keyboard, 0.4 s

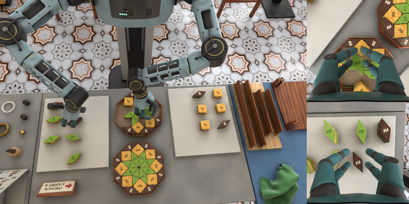R -326 974 350, -39 92 -3, -7 0 100, 35, tips 19 -26 131, 19 25 131, -19 26 131, -19 -26 131. L 34 962 371, 27 92 -29, -72 0 -69, 5, tips 19 13 128, 19 -8 127, -19 -20 131, -19 20 131. Base. Camera 1808, 5 91 41, 100 -6 0

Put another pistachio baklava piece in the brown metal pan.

R> f2 q1 thumb 0 -1 0 L> a1 f1 x1
